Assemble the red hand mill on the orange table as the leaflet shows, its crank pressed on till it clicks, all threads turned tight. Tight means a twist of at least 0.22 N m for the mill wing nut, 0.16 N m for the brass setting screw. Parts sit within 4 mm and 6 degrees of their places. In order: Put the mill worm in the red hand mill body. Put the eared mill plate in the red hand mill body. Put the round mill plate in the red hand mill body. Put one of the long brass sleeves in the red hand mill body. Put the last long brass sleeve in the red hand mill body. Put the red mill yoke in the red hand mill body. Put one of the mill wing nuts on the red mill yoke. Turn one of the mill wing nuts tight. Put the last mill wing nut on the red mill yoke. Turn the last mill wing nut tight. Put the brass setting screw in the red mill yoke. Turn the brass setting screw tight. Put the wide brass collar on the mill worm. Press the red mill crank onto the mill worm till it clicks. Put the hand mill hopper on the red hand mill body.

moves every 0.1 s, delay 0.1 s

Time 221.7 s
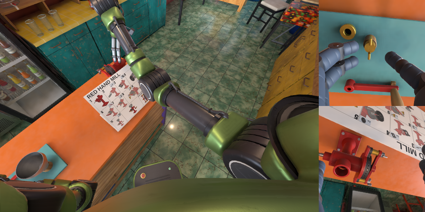C560 R450609400494599489487489401126t500425646i512574647m488574647e497594329 L332675234500600500442500418035t500527645i512474646m488474646e421654237

hold
L500505500t500495500i500504500m500504500
L500511500
L500515500t500495500i500504500m500504500
L501516500t500495500i500504500m500504500
L501515500501500501500t500495500i500504500m500504500
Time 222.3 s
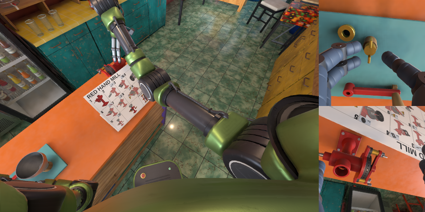C560 R450609400494599489487489401126t500425646i512574647m488574647e497594329 L332679234500600500442500418025t500521645i512479646m488479646e422654237

L501512500t500495500i500504500m500504500
L502507499t500495500i500504500m500504500
Lt500495500i500504500m500504500
L501500499t500495500i500504500m500504500
Lt500495500i500504500m500504500
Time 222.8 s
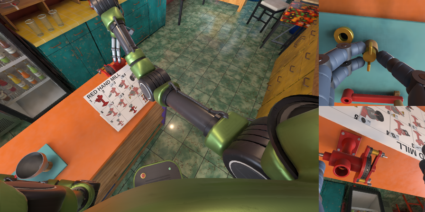C560 R450609400494599489487489401126t500425646i512574647m488574647e497594329 L332683234499600500442500418012t500514646i512485646m488485646e424654237

Lt500501500i500504500m500504500
Lt500498499i500501500m500501500
Lt500489495i500507497m500507497
Lt500479489i500513494m500513494
L501493499t500474485i500519491m500519491
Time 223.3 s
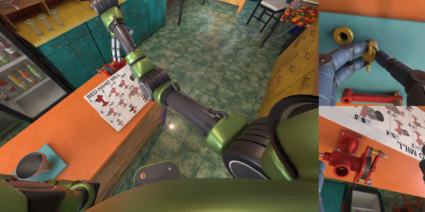C560 R450609400494599489487489401126t500425646i512574647m488574647e497594329 L332683234499600500442500418007t500511645i512487646m488487646e423654237

L501482499t500476487
L500470502501501501500t500478488m500519491
L497462505502501503500
L491456514506502507500
L485451528512503511500
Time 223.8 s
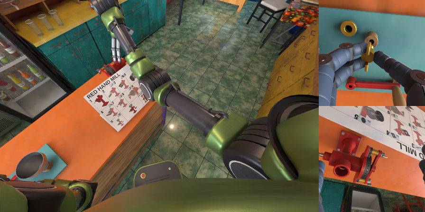C560 R450609400494599489487489401126t500425646i512574647m488574647e497594329 L330671236496600503442500419006t500510644i512487646m488487646e420653238

L482450543519504513500
L485454557525506513500
L491462566528507509500
L499471572530508504500
L507480576530509499500
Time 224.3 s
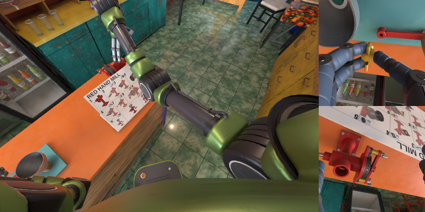C560 R450609400494599489487489401126t500425646i512574647m488574647e497594329 L324654261483591537434517427006t500510644i512487646m488487646e413651240

L515488578530509494500
L521493577529509488500
L527497576528509484500
L531500575526509480500t500479490i500519491m500520491
L536503574524508476500
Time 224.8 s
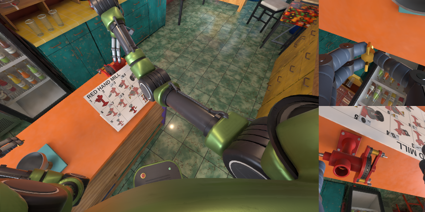C560 R450609400494599489487489401126t500425646i512574647m488574647e497594329 L333650294504570571433554450006t500510644i512487646m488487646e412650243

L540504572521507473500
L542504571519507471500
L544504570516506468500
L546504569514505466500
L548504568510504464500
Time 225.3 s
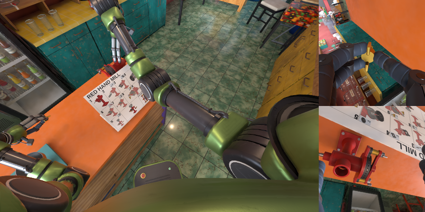C560 R450609400494599489487489401126t500425646i512574647m488574647e497594329 L351651325535540585460588475006t500510644i512487646m488487646e410649249

L550504567507504463500
L551504566503504463500
L553505566500503463500
L553505565497503464500
L555505565494502464500
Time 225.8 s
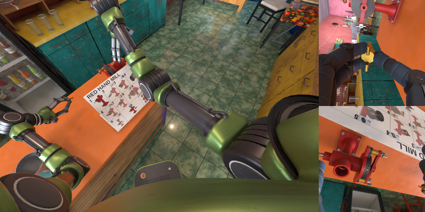C560 R450609400494599489487489401126t500425646i512574647m488574647e497594329 L373652354553512584510597480006t500510644i512487646m488487646e409646259

L556505564491502466500
L557505563488502469500
L557504560487502473500
L556504557487501476500
L550503549488501482500
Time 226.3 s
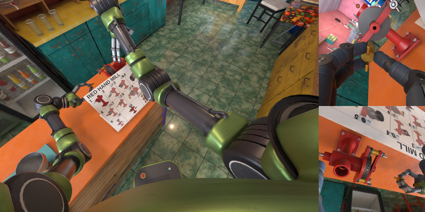C560 R450609400494599489487489401126t500425646i512574647m488574647e497594328 L396654380558500581549580465006t500510644i512487646m488487646e410641274

L539502539492500488500
L526501526495500494500
L514501514
L507500505
hold
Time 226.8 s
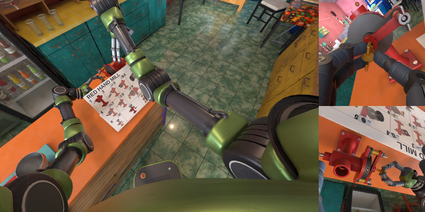C560 R449609400494599489487489401126t500425646i512574647m488574647e497594328 L407654391559500581557571459006t500510644i512487646m488487646e412638281

L502499499
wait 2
L502499499501498499500
L503499498502495498500t500480490i500520491m500520490
L504499498503493498500
L505498498504493498500
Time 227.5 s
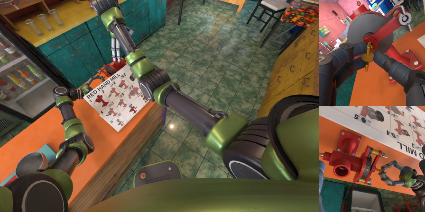C560 R449609400494599489487489401126t500425646i512574647m488574647e497594328 L407655391556499583559570461006t500510644i512487646m488487646e414640278

L505498500
L505498502502497499500
L504499503
L504500503
L503499502
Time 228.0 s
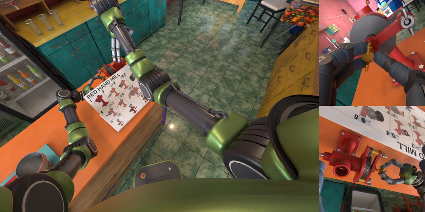C560 R449609400494599489487489401126t500425646i512574647m488574647e497594328 L408654392551495586563571467006t500510644i512487646m488487646e416641277

hold
hold
hold
hold
L503499501
L505499504
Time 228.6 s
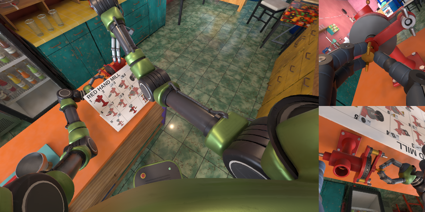C560 R449609400494599489487489401126t500425646i512574647m488574647e497594328 L409654393551495586563571467006t500510644i512487646m488487646e416641277

L507499506
L506499506502500503500
L505499504510500514500
L503500502519500527500
L502500500526500537500
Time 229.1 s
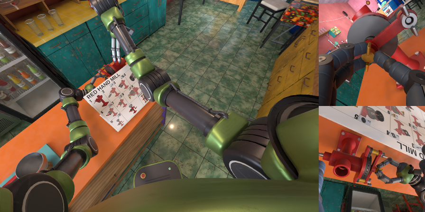C560 R449609400494599489487489401126t500425646i512574647m488574647e497594328 L411655395551493586553581474006t500510644i512488646m488487646e417641277

L501500499529500541500
L501500499530500543500
L501500499530500543500
L501500499530500543500
L501500499528500541500
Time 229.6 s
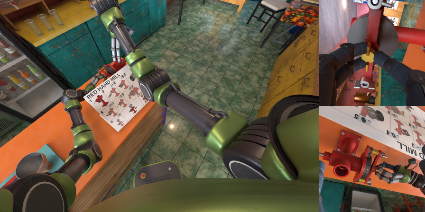C560 R450609400494599489487489401126t500425646i512574647m488574647e497594328 L410655396557490582496599515006t500510644i512488646m488487646e422645272

L502500498520500529500
L502500498511500516500
hold
hold
hold
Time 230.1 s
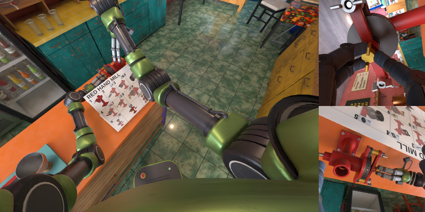C560 R450609400494599489487489401126t500425646i512574647m488574647e497594328 L410655396560490580471590533006t500510644i512488646m488487646e424647270

hold
Lt500490496i500510496m500511496
Lt500501500i500501500m500501500
Lt500501500i500499500m500499500
Lt500502500i500497500m500497500
Lt500503499i500496499m500497499
Lt500509500i500492500m500493499
Lt500516500i500486500m500485499
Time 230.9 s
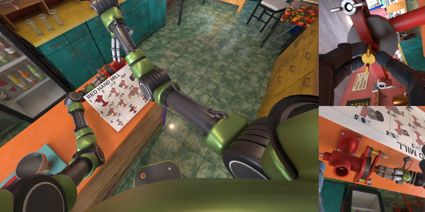C560 R449609400494599489487489401126t500425646i512574647m488574647e497594328 L410655396560490580471590533017t500516644i512483646m488481646e424647270

Lt500514501m500484500
Lm500493500
hold
Lm500502500
Li500500501
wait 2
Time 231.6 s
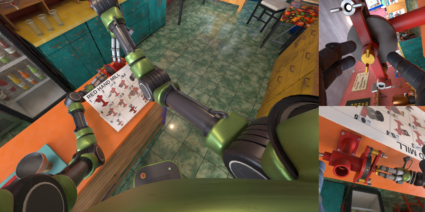C560 R449609400494599489487489401126t500425646i512574647m488574647e497594328 L410655396560490580471590533042t500530645i512471647m488470646e424647269

L495485499498501496500
L490472499497502493500
L491464499495503490500
L499467496495503490500
L510474491497502492500
L519483487
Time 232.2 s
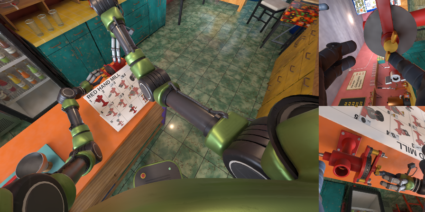C560 R449609400494599489487489401126t500425646i512574647m488574647e497594328 L407645395561488579483594528045t500532646i512471647m488470646e421645272

L524497484
L524511484t500498500
L516522490t500499500
L506527498
L494526506499501500500t500503500
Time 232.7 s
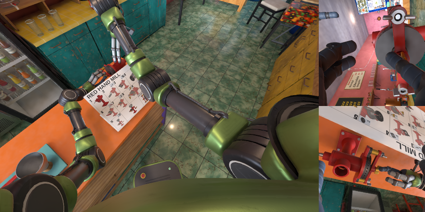C560 R449609400494599489487489401126t500425646i512574647m488574647e497594329 L414646391561487578485595528039t500527645i512471647m488470646e425649267

L484518513
L480504515t500504501
L480491514t500504501
L487479509
L496472503
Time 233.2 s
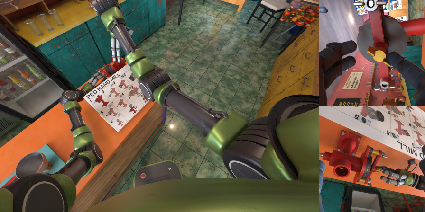C560 R449609400494599489487489401126t500425646i512574647m488574647e497594328 L408650395561487578485595527044t500532646i512471647m488470646e420645273

L508473495
L518479488t500497500
L523492484t500496499
L525504483t500495499
L520518487t500497499
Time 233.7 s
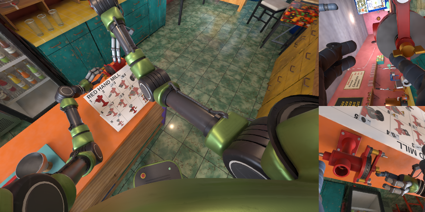C560 R450609400494599489487489401126t500425646i512574647m488574647e497594328 L411642393561487578484595528043t500531646i512471647m488470646e424647269

L512526493
L499527503
L489524510t500503501
L481511515t500504501
L479498515t500505501
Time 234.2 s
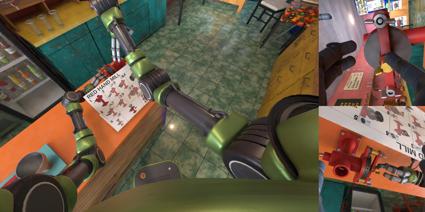C560 R449609400494599489487489401126t500425646i512574647m488574647e496594329 L412651393561487578485595527039t500527645i512471647m488470646e422647270

L484483511
L491474506
L503472498
L513475491
L522486485t500497500
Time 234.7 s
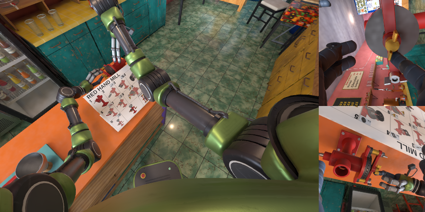C560 R449609400494599489487489401126t500425646i512574647m488574647e497594328 L408644396561487578485595527046t500534646i512471647m488470646e421645272

L525498483t500496500
L523513485t500497500
L516523490t500498500
L504527499
L493527506t500502500
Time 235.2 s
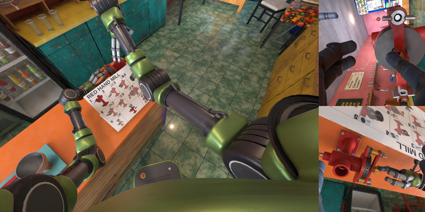C560 R449609400494599489487489401126t500425646i512574647m488574647e497594329 L414646391561487578485595528039t500527645i512471647m488470646e425648267

L484517513t500503500
L480505515t500504500
L481489514
L487478509500500499500t500503500
L496471503496500494500
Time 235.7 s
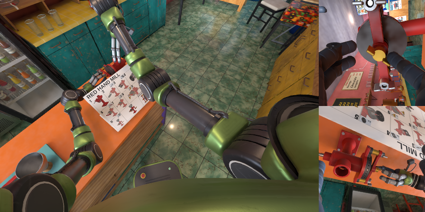C560 R449609400494599489487489401126t500425646i512574647m488574647e497594328 L408650396561487578485595527043t500531645i512471647m488470646e420644273

L505471497490500489500
L514480491487501485500t500497500
L519491488485501483500
L520507487485502482500t500496500
L516518491484502482500t500498500
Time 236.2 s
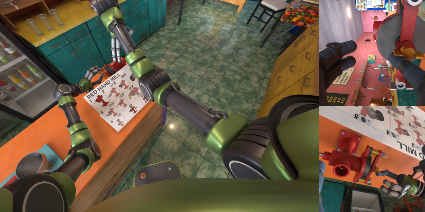C560 R450609400494599489487489401126t500425646i512574647m488574647e497594328 L410642394559488580503599513042t500530645i512471647m488470646e421645273

L506526498484502482500
L494528507484501482500
L483521514485501482500t500503501
L478512516485501482500t500504501
L489505508485501482500
